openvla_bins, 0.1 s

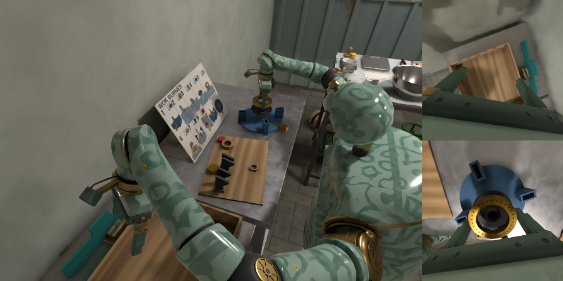R 254 -198 1276, 3 76 65, 5 -65 76, 94. L -185 192 565, -24 85 46, -56 -51 65, 110. Base. Camera 815, -3 -76 -65

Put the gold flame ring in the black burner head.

128 129 129 128 128 128 194 128 128 128 128 128 128 255 128 128 128
